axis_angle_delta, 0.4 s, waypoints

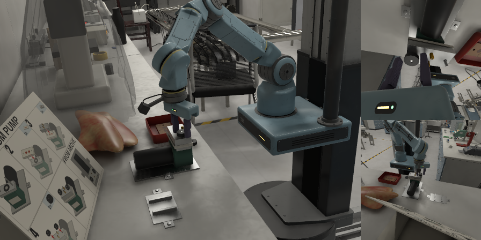R 545 337 122, 0 0 -100, 42 -91 0, 40. Camera 754 1292 570, -21 -89 -40, -96 26 -8

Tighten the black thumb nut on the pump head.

position: -0.1 0.3 0.0; rotation: 0.00 -0.06 1.00 0.6
